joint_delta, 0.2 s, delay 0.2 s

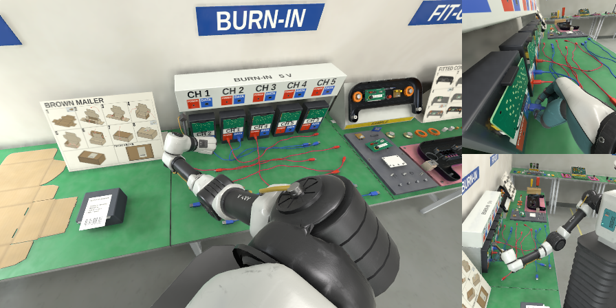R joints 36 7 43 -47 -87 156, 525 -466 47, 39 -51 -76, -77 -63 3, 1, tips 13 36 123, 16 59 126, 7 45 62, -10 43 56, -22 42 51. Torso joints 370. Base. Head -49 49. Camera 51 -60 688, 42 -50 -76, -75 -66 2

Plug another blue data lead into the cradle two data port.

R513503477498515507499t507521492i504473488m500500500r500500500l501499501 B500500500
